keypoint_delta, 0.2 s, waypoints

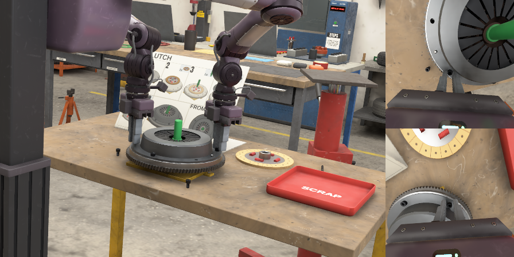R 114 425 1517, 0 100 0, 58 0 -81, 17. L -128 425 1516, 0 100 0, 59 0 -81, 12. Base. Camera 1296, 2 24 97, 100 -9 0

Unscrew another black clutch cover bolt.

R500500500496501503503501497 L500501500505499494495499506 B500500500
